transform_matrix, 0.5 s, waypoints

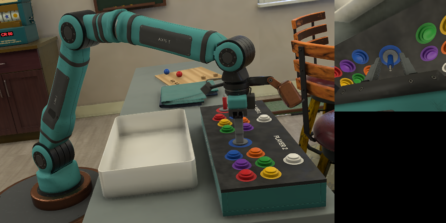R 689 -587 837, 0 0 -100, 34 94 0, 48. Base. Camera 393 -1473 1238, 11 94 -32, 98 -16 -12
matrix: -0.940 0.341 -0.003 0.689 0.341 0.940 0.000 -0.587 0.003 -0.001 -1.000 0.837; gripper: 0.048
base: 0.000 0.000 0.000

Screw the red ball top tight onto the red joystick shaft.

matrix: -0.981 0.192 -0.003 0.693 0.192 0.981 -0.001 -0.506 0.002 -0.001 -1.000 0.904; gripper: 0.045
